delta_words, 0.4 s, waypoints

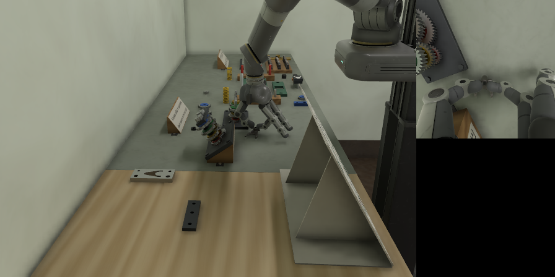R 161 528 1365, 5 99 10, 88 0 -47, 8, tips 0 -19 158, 30 115 165, 0 12 160, -30 119 162. Base. Camera 552, -1 38 92, 100 3 0

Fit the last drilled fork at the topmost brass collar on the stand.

R up 10 away 1 close 8t500507497i500490506m500490495r500488508 B500500500
